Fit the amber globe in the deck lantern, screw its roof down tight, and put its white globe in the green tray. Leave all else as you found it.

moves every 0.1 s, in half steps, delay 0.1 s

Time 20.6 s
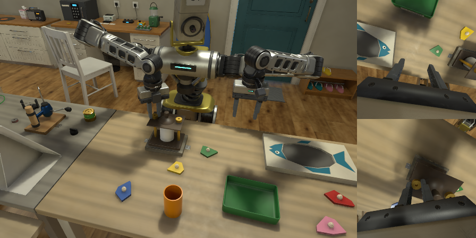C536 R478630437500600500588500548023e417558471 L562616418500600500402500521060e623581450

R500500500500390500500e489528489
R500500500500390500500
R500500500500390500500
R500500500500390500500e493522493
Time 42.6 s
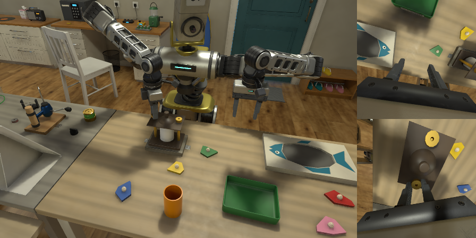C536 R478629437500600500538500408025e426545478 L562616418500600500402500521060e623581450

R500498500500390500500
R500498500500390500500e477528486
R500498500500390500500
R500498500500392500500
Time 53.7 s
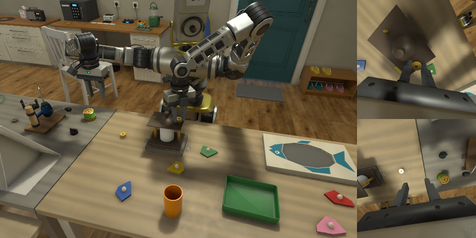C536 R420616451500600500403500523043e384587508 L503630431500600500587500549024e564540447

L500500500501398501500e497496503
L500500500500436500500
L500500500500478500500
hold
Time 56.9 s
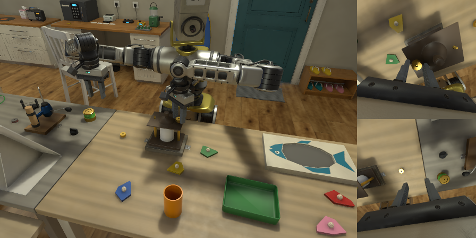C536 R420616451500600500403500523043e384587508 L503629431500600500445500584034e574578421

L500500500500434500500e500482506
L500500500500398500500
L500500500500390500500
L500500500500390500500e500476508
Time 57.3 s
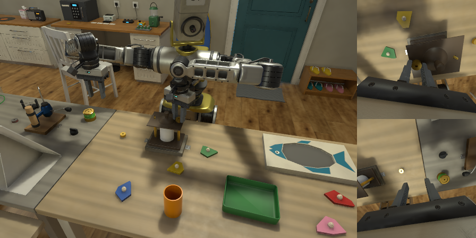C536 R420615451500600500403500523043e384587508 L503629432500600500414500550024e574577422

L500500500500390500500
L500500500501390499500
L500500500501390499500e500476508
L500500500500390500500
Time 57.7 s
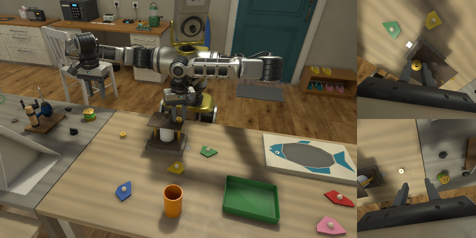C536 R420615451500600500403500523043e384587508 L503629432500600500405500469024e574572423

L500500500500390500500
L500500500500392500500e499472513
L501500501500392500500
L501500501500390500500
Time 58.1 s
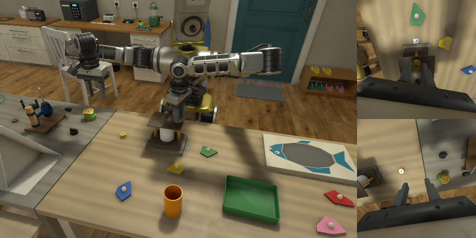C536 R420615451500600500403500523043e384587508 L503629431500600500458500409024e574566426

L501500501501390499500e494470517
L501500501501390499500
L501500501501390499500
L501500501501390499500
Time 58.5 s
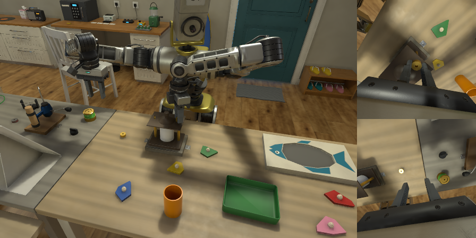C536 R420616451500600500403500523043e384587508 L503629431500600500540500408024e573560429

L501500501501390499500e492468523
L501500501500390500500
L501500501500390500500
L501500501501392499500
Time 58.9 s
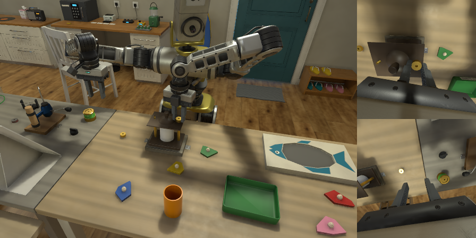C536 R420615451500600500403500523043e384587508 L503629431500600500595500469024e572553434

L501500501501392499500e485464527
L501500501500390500500
L501500501500390500500
L501500501500390500500
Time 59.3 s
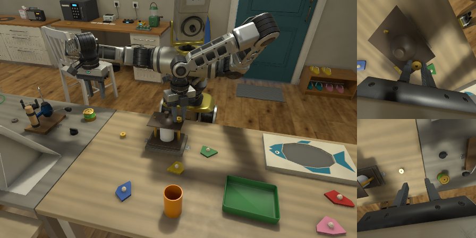C536 R420615451500600500403500523043e384587508 L503629431500600500587500549024e569546440

L500500500500398500500
L500500500500438500500
L500500500500478500500
hold
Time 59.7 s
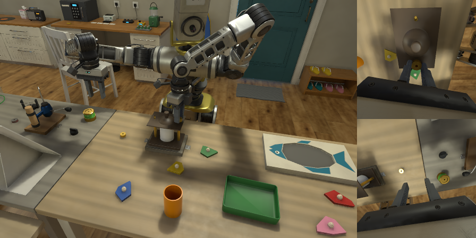C536 R420616451500600500403500523043e384587508 L503629431500600500545500589024e565540446

hold
L500500500500548500510
L500500500500594500500
L500498500500608500500
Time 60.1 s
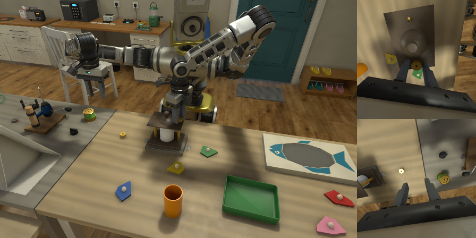C536 R420615451500600500403500523043e384587508 L503629432500600500565500576034e566541444

L500498500500610500500e517530472
L500498500500610500500
L500500500500610500500
L500500500500608500500
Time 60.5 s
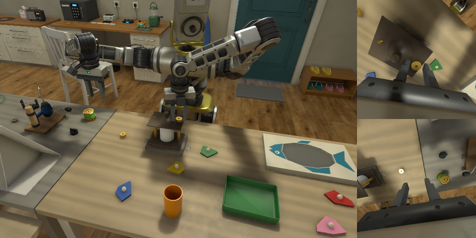C536 R420615451500600500403500523043e384587508 L503629432500600500600500503034e570549437

L500500500500608500500
L500500500500610500500e508528480
L500500500499610501500
L500500500499610501500
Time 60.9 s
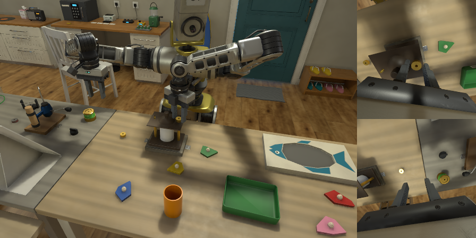C536 R420615451500600500403500523043e384587508 L503629431500600500569500428034e572556432

L500500500500608500500
L500502500500608500500e504526484
L500500500500610500500
L501500501500610500500
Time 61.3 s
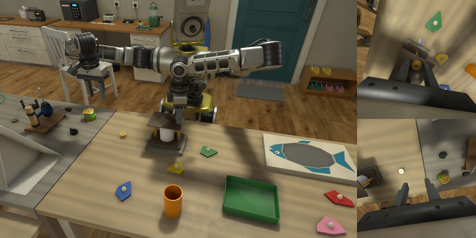C536 R420615451500600500403500523043e384587508 L503629431500600500493500400034e574563428

L500500500500610500500
L500502500500610500500e500522489
L500500500500608500500
L500500500500608500500
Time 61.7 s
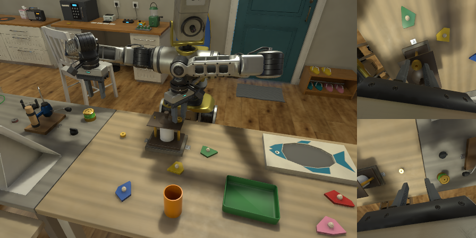C536 R420615451500600500403500523043e384587508 L503629431500600500421500438034e574569425

L500502500500610500500
L500500500500610500500e499520493
L500500500500610500500
L500500500500610500500
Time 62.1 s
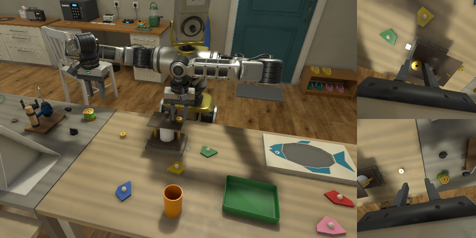C536 R420616451500600500403500523043e384587508 L503629431500600500401500517034e574574422

L500502500500610500500e499520493
L500502500499610501500
L500502500500594500465
L500502500500516500500
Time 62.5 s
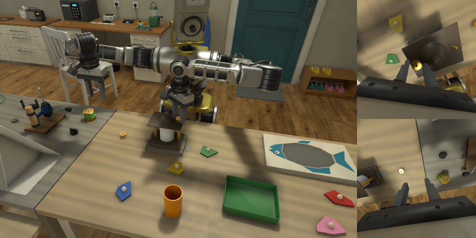C536 R420615451500600500403500523043e384587508 L503629432500600500445500584034e574579421

L500500500500434500500e500482506
L500500500500396500500
L500500500500390500500
L500500500500390500500
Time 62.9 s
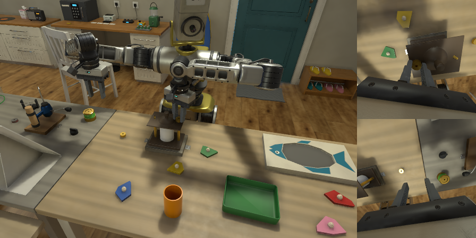C536 R420615451500600500403500523043e384587508 L503629432500600500413500550023e574577421

L500500500500390500500e499474510
L500500500501390499500
L501500499501390499500
L501500499500390500500e500474511
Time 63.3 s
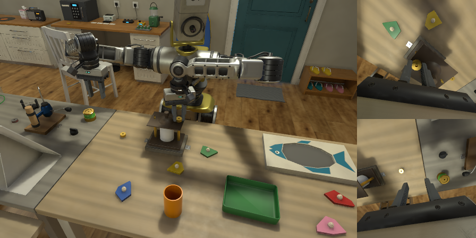C536 R420615451500600500403500523043e384587508 L503629432500600500405500469023e574572423

L501500499500390500500
L501500499500392500500
L503500500501390499500e499472513
L503500500501390499500
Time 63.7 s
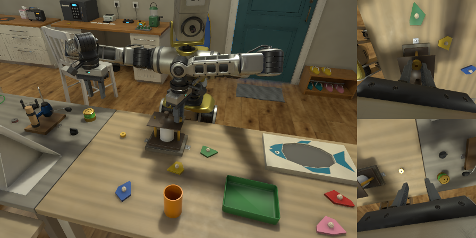C536 R420615451500600500403500523043e384587508 L503629431500600500459500409023e574567425

L503500500501390499500
L503500500501390499500
L501500501501390499500e493468518
L501500501501390499500
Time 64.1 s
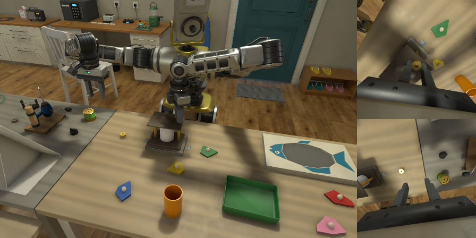C536 R420615451500600500403500523043e384587508 L503629431500600500540500408023e574561428

L501500501501390499500
L501500501501392499500
L501500501501392499500e490466524
L501500501501390499500
